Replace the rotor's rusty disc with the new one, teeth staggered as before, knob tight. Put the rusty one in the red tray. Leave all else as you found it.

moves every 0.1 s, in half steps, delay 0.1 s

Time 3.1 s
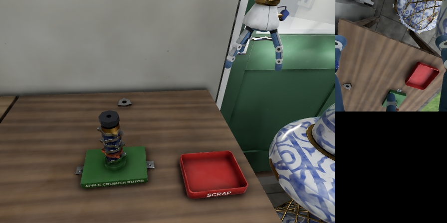C538 R561566399500600500500500400142t500418647i571541647m429541647e615472347

hold
R500494500
R500480500e500482500
R500464500e500464500
R500458500e500456500
R500464500e498458501
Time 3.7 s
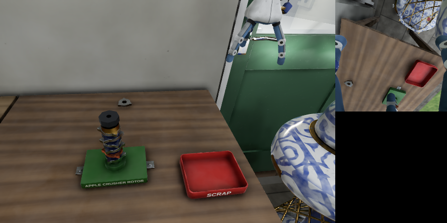C538 R561559399500600500500500400142t500418647i571541647m429541647e615466347

R500476500e498470501
R500490500
hold
hold
hold
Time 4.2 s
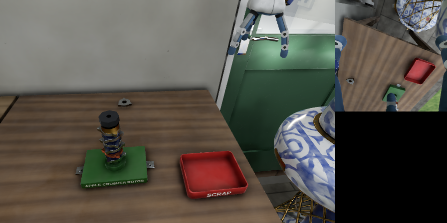C538 R561556399500600500500500400142t500418647i571541647m429541647e615462347

hold
B502493507
B507479522
B511466536
B513460542
B512463539
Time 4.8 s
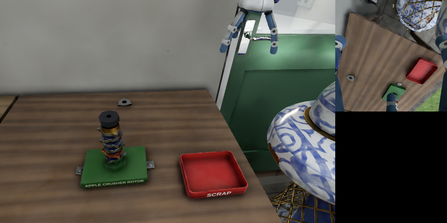C538 R552556405500600500510499400142t500418647i571541647m429541647e611462359

B509474527
B504489511
hold
hold
hold
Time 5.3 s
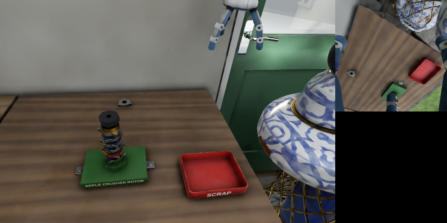C538 R547556407500600500515500401142t500418647i571541647m429541647e608462364

hold
hold
R499500496500504500500
R484500485500526500500t500506500i495497500m505497500
R467500469500552500500t500512500i490494500m510494500
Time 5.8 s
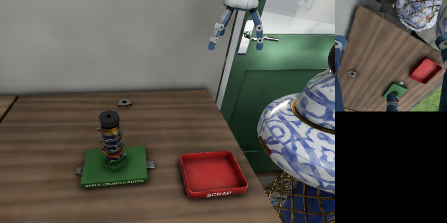C538 R545556406500600500506500400142t500419647i570540647m430540647e607462365

R451500454500578500500t500511500i490494500m510494500
R440500445498596501500t500509499i491495499m509495499
R436500440499604503500t500506500i491495500m509495500
R435502439499606503500t500505500i490495500m510495500
R437500438499604503500t500506500i490494500m510494500
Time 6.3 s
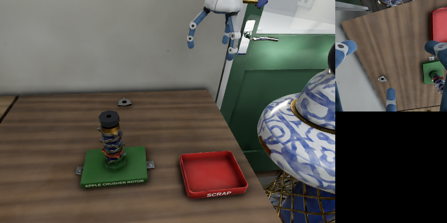C538 R529556391500600500426500432111t500434647i554531647m446531647e600462367

R438500440498604501500t500507500i490494500m510494500
R436502440498606501500t500508500i490494500m510494500
R436502440499606503500t500508500i490494500m510494500
R435500439499606503500t500508500i496498500m504498500
R435500439497606503500t500508500i496498500m504498500
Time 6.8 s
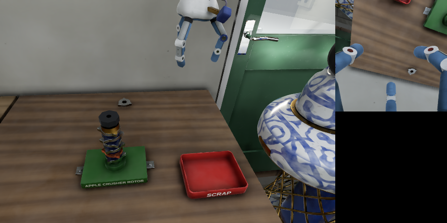C538 R512557374500600501403500526082t500446647i540523647m460523647e587465370

R436500440498606501500t500509500i497498500m503498500
R436500442498606501500t500501500i499500500m501500500
R436502440499606503500t500508499i487493498m513493498
R438502440499606503500t500502500i499499500m501499500
R436500440499606503500t500506500i494496499m506496499
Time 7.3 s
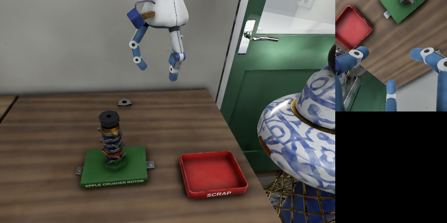C538 R494557358500600500471500596064t500456646i532519646m468519646e571470366

R436500440498606501500t500501500i505502500m495502500
R436500440498606501500i504502500e443536472
R438502442499602503500
R445508450499590503500
R457514458501572502500
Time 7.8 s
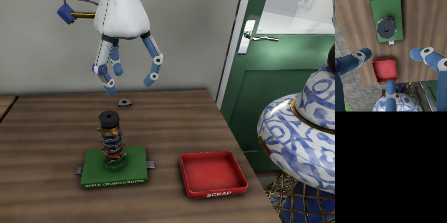C538 R477558342500600500562500578069t500457646i537521646m463521646e555480357

R471526474500540500500
R485532488
R495520498499502503500
R500506500
hold
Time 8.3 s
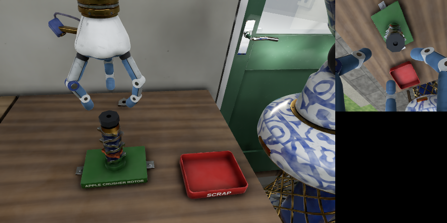C538 R473563338500600500575500566070t500457646i537521646m463521646e551484354

hold
R495518508t500502500i498499500m502499500
R490538514t500505500i496498500m504498500
R487550516
R488556515i495497499m505498499
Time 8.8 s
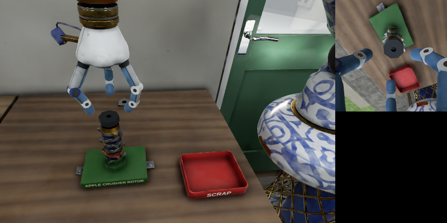C538 R471570340500600500575500566063t500461646i535520646m466519646e548487355

R493554509t500513497i483490496m516491496
R495542504t500503500i496498500m503498500
R498522501t500498500i503502501m497502501
R502506499i509505502
R502500499t500496501i506503501m495503501
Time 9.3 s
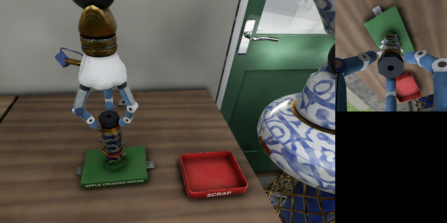C538 R470580342500600500575500566056t500463646i531518646m469518646e545490355

hold
Rt500502500i498499500m502499500
Rt500505500i496498500m504498500
Rt500505500i496498500
Rt500505500i496498500m504498500
Rt500505500i496498500m503498500
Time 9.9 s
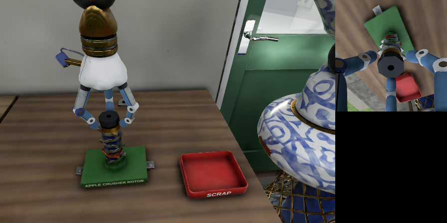C538 R470580341500600500575500566051t500467646i529517646m471517646e545490355

Rt500505500i496498500m503498500
Rt500505500i496498500m503498500
Rt500505500i496498500m503498500
Rt500499500i496498500m503498500
Rt500499500i501500500m503498501
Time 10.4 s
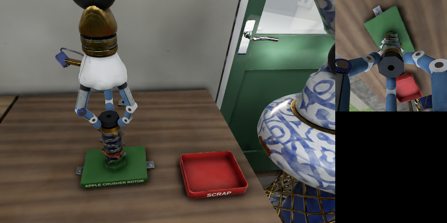C538 R469580341500600500575500566041t500471647i525515647m476514646e545490355

Ri501500500m503498501
Rm504498500
Rt500505499i494496498m506497498
Rt500513495i483490493m515491492
R500500500500498500500t500514495i483490493m516491492
R500500500500488500500t500515494i481489491m519489490
R500498500500476500500t500517493i478488489m521488488
R500498500500458500500t500520491i476486487m525486486
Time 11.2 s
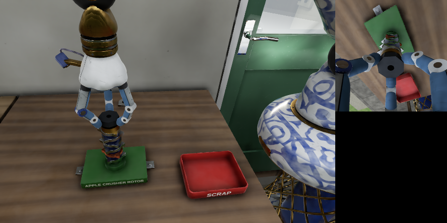C538 R470580342500600500571500571037t500473646i523514646m478512646e545490355

R502498499502438499500t500522490i475483485m529486483
R504498499502414499500t500525488i475480483m534487480e496502523
R504498499500392500500t500526487i475478482m536487478
R504498499500382500500
R502498499500382500500i472481481
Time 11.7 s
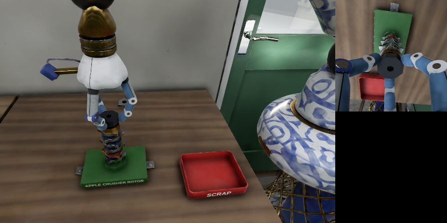C538 R469580342500600500502500600035t500474646i522513646m478512646e544490361

R502498499500384500500
R502498499500384500500
R503498501502384499500i469482480m532483479e494506530
R501498502500384500500
R501498502500384500500
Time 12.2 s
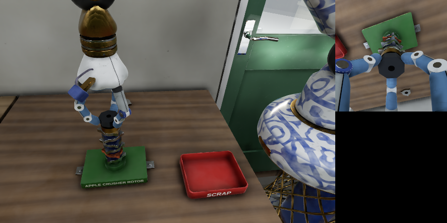C538 R469580341500600500411500546035t500475645i523513646m479513646e542492368

R503498501500384500500
R503498501502386499500
R501498502502386499500
R501498502500384500500e491516529
R501498502500384500500
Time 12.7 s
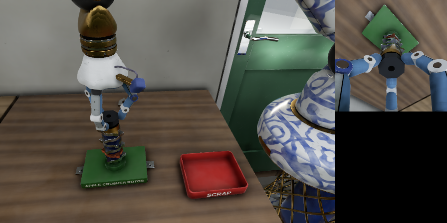C538 R469580341500600500419500441035t500475645i523514646m479513646e541495375

R501498502500384500500
R503498501501384502500
R503498501501384502500e494514524
R503498501502386499500t500523489m531482480
R501498502502386499500
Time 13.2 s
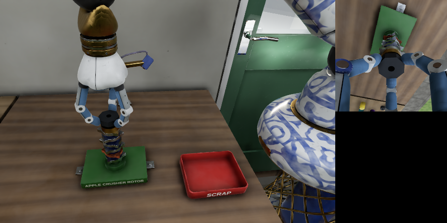C538 R469580341500600500517500401035t500475645i522514646m478513646e539499381

R501498502501384502500e494518524
R501498502501384502500i470482481m533483479
R501498502501392502500
R501498502500434500500
R501498502500478500500
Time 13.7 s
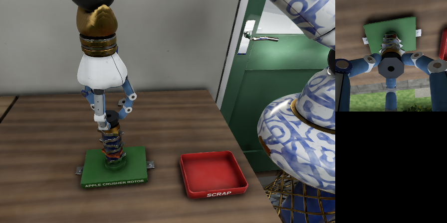C538 R469580341500600500593500464035t500474645i522514646m478512646e537504385

hold
hold
Rt500513495i484490492m518491492
R503498501500506500500t500499500i499500500m501500500
R501498502500512500500i501500500m499500500
R501498502500520500500t500499500i501501500m499501500
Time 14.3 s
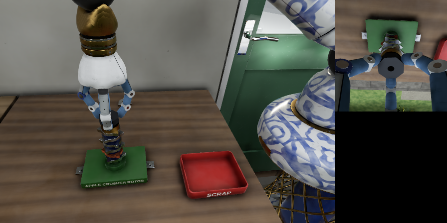C538 R469580341500600500594500466038t500473646i523514646m476513647e537504385

R501500502500538500500t500499500i501501500
R500500500500560500500t500497500i502501500m499500500e502494495
R500498500500586500500t500495500i504502500m495501499
R500500500500606500500i505502500m494501499
R500500500500614500500t500497500m495501499
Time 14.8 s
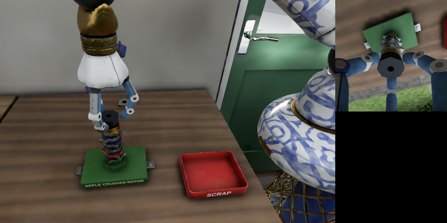C538 R469579342500600500561500420046t500469646i526516646m473516647e538500382

R502498499500616500500m498501500
R500498500498616501500m500501500e506486483
R500500500497616499500
R500500500499616498500m501500500
R500498500500616500500
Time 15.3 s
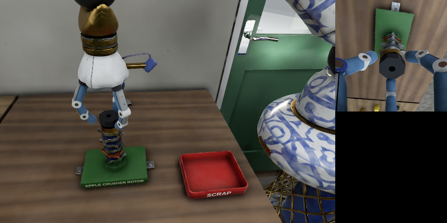C538 R470580342500600500455500411052t500467646i529517646m470517646e540496376

R500498500500614500500
R502500499498614501500
R500498500498616501500e506488481
R500498500499616498500
R500500500500616500500
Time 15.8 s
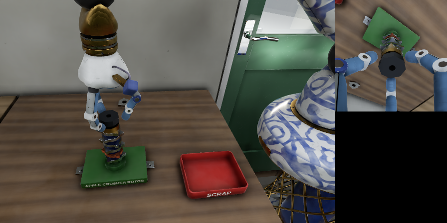C538 R470579342500600500400500501052t500467646i529517646m470517646e542493369

R500500500500616500500
R502498499498616501500
R500498500500616500500e506494481
R501500502500614500500
R501500502500616500500
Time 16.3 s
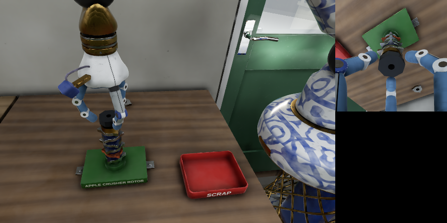C538 R470579342500600500457500590052t500467646i529517646m470517646e544490363

R500498500500616500500
R499500498498616501500
R500500500498616501500
R503498501500606500500
R502498499500566500500
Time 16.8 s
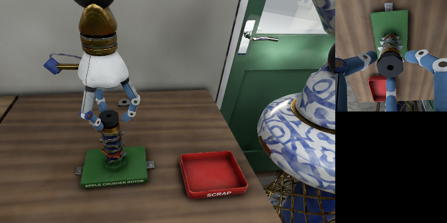C538 R470579342500600500561500579052t500467646i529517646m470517646e545489356

hold
hold
R500500500
Rt500501500i498499500m502499500
R500500500500498500500t500503500i497498500m504498500
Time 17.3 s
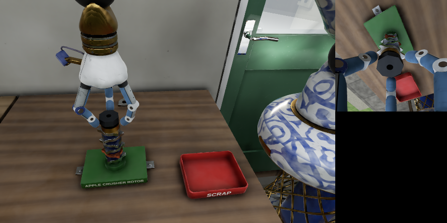C538 R470579342500600500575500566051t500467646i529517646m471517646e546489355

R500500500500496500500t500503501
R500500500500496500500t500503501i497498501m504498501
R500500500500496500500t500504500i497498500m503498500
R500500500500496500500t500505500i496498500m504498500
R501500502500494500500t500500499i495497500m505497500
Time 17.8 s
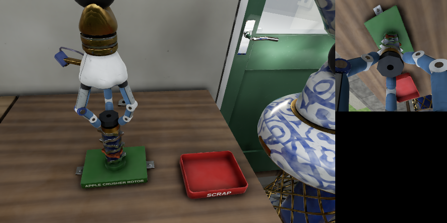C538 R470579342500600500573500569041t500471647i524514647m475514647e545489355

R501500502500488500500t500499500m500499500
R501498502502480499500t500502500i499500500m501499500
R500500500502464499500t500509498i494496497m508496497e497502514
R500500500500442500500t500514496i488492494m515493494
R501498502500416500500i488491494m515493494
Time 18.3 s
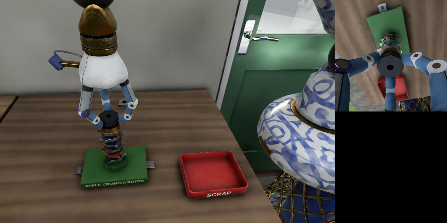C538 R470579342500600500549500587037t500472647i521514646m476512647e545490358

R500498500500396500500t500513495i488490494m515493493
R500498500500386500500t500514495i486489493m517492493
R502498499500384500500t500515494i484488491m518490491
R502498499500384500500t500516494i483488491m519490491
R502498499500386500500e494506530
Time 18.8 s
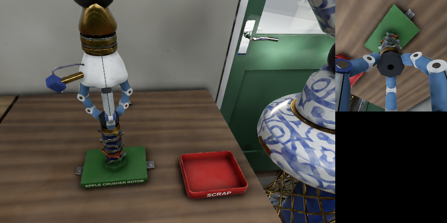C538 R469579342500600500448500585036t500473647i522514646m478513646e544490364

R502498499500386500500i483487491m518489491
R503498501500384500500
R504498501502384499500
R504498501502384499500
R504498501500386500500e493512528
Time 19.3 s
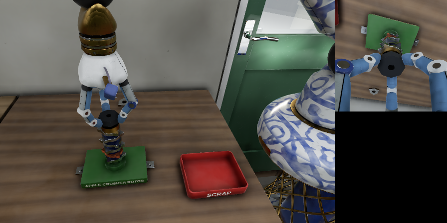C538 R469579342500600500400500491036t500474646i522514646m478514646e542493370

R504498501500386500500
R504498501500384500500
R504498501502384499500t500514494i483485490m518487490
R504498501502384499500
R504498501500386500500e493516528
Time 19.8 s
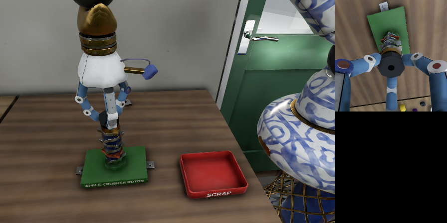C538 R469579341500600500463500407036t500474646i521515646m477514647e540496377

R505498502500386500500
R503498503502386499500
R503498503502384499500i485485491m520489490
R503498503500384500500e492520524
R503498503500384500500
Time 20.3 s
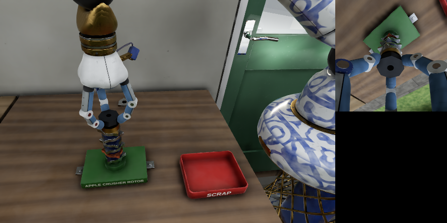C538 R470579341500600500567500425036t500474646i520514646m477513646e538501383

R503498503500394500500
R503498501500434500500i486485491m520490490
hold
hold
R501498502500500500500
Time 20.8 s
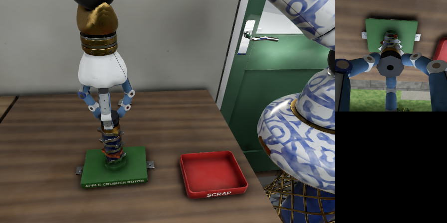C538 R470579341500600500595500468036t500473647i521513646m478513646e537504385

hold
hold
R503498503500504500500t500512495i488490494m515492493
R503498503500506500500t500504498i496496498m505497498
R501498502502512499500t500499500i501500500m499500500
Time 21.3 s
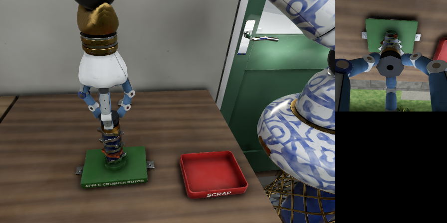C538 R470579341500600500594500467037t500472647i521513646m477513646e537503385

R501498502500520500500i501501500m499501500
R501498502500540500500t500499500i502501500m499501500
R501498502500560500500t500498500i502501500m499501500e502494493
R500500500500584500500t500495499i505503500m496501499
R501500502499606498500t500495499i505503500
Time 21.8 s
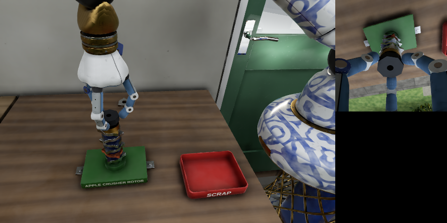C538 R470579341500600500569500427044t500469647i524515646m474516647e538501383

R500500500499614498500t500497500i505502500m496501500
R499500498498616501500
R500498500500616500500e508484482
R501498502500616500500
R500500500500616500500
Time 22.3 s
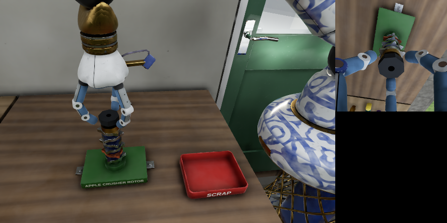C538 R470579342500600500466500406052t500466647i529517646m471516646e540496377

R500500500498616501500
R500498500498616501500
R500500500499616498500e504492482
R500500500499616498500
R498500501500616500500
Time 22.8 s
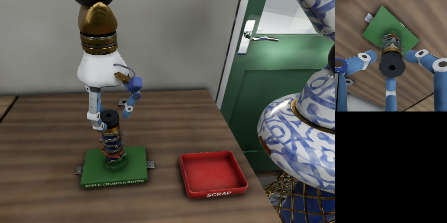C538 R470579342500600500401500490052t500466647i529517646m471516646e542493371

R500498500500614500500
R500498500498616501500
R499500503498616501500
R501500502500616500500e506494481
R500498500500614500500
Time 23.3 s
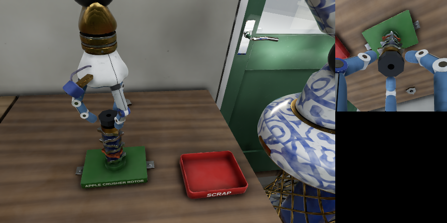C538 R469579342500600500447500585052t500466647i529517646m471516647e543491364

R500500500500614500500
R500500500500616500500
R500500500500616500500
R500500500500616500500
R500498500500608500500
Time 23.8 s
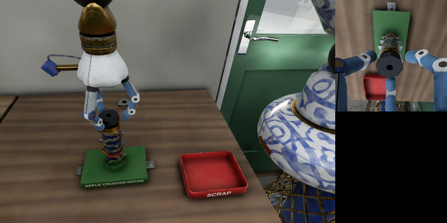C538 R469579342500600500553500585052t500466647i529517646m471516647e545490357

R500498500500566500500
R500500500500522500500
hold
hold
R500498500500496500500t500503500i498499500m502499500
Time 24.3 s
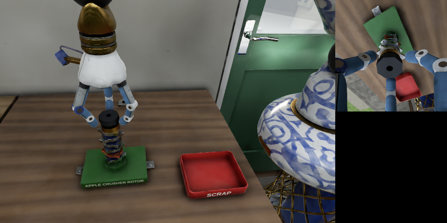C538 R469579342500600500576500566052t500466647i529517646m471516647e545490355

Rt500505500i497498500m504498500
R500500500500496500500t500505500i497498500m504498500
R500500500500494500500t500505500i497498500m504498500
R500500500500494500500t500505500i497498500m504498500
R501500502500494500500t500501500i497498500m504498500
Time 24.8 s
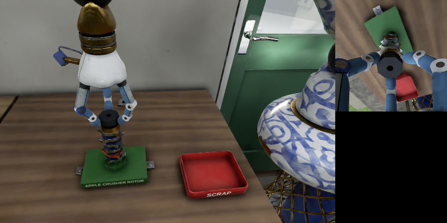C538 R469579342500600500572500569041t500472647i525515646m475514647e545490355

R501500502500490500500t500499500i497498501m501500500e500500511
R501500502500482500500i497498501
R500500500500464500500i496498501m500501500
R502500499500442500500i495497500
R502498499500416500500i494497500
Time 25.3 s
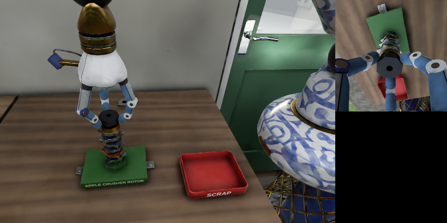C538 R469579342500600500549500587040t500470647i521513648m475514647e545490358

R500498500500394500500t500507497i493495496m508496497
R499500498500386500500t500513495i487490492m515492493
R501500497500384500500t500518493i482485488m520489490
R502498499500384500500m517490492e496504529
R504498499500386500500
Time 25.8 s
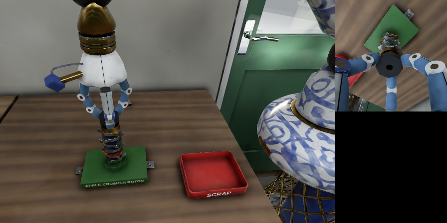C538 R469579342500600500448500585035t500472646i519514647m479513645e543491364

R504498501500386500500i483484489m515489493
R504498501500384500500
R504498501500384500500e496508529
R505498502502384499500
R505498502502384499500
